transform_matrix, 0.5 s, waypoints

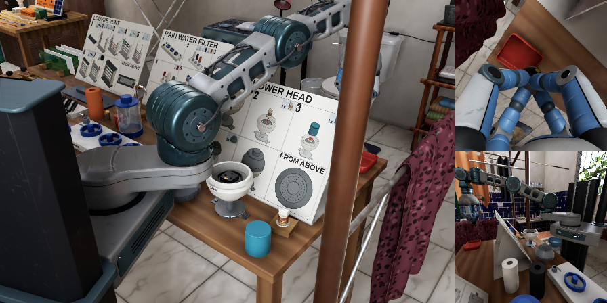R 558 -458 987, -1 1 -100, 48 88 0, 15, tips 0 -16 157, 10 0 154, 0 17 157, -12 0 156. Base. Camera -532 -463 1446, 82 28 -51, 31 -95 -2
matrix: -0.877 0.481 -0.009 0.558 0.481 0.877 0.005 -0.458 0.010 0.000 -1.000 0.987; gripper: 0.015; thumb: 0.000 -0.016 0.157; index: 0.010 0.000 0.154; middle: 0.000 0.017 0.157; ring: -0.012 0.000 0.156
base: 0.000 0.000 0.000

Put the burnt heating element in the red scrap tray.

matrix: -0.876 0.482 -0.002 0.573 0.482 0.876 -0.001 -0.472 0.001 -0.002 -1.000 0.911; gripper: 0.000; thumb: -0.001 0.016 0.136; index: -0.019 -0.002 0.132; middle: -0.002 -0.027 0.120; ring: 0.024 -0.002 0.127
